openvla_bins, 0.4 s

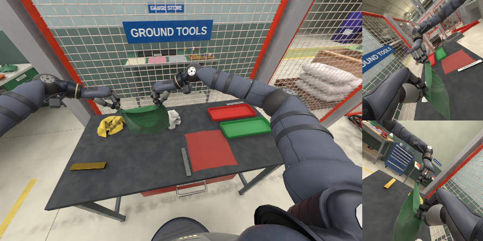R -114 -82 580, -34 65 68, -94 -27 -21, 0, tips 14 41 124, 22 50 126, 4 49 126, -13 47 122, -28 49 109. L -294 -56 554, 31 56 77, -86 52 -3, 0, tips 14 -49 123, 22 -54 127, 3 -45 124, -12 -47 122, -28 -49 109. Base. Head -15 45. Camera 1480, 0 -71 -71

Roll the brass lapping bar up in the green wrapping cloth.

128 128 128 128 128 128 0 128 128 128 128 128 128 128 128 128 128 128 128 128 128 128 129 128 128 128 127 127 0 128 128 128 128 128 128 128 128 128 128 128 128 128 128 128 128 128 128 128 128
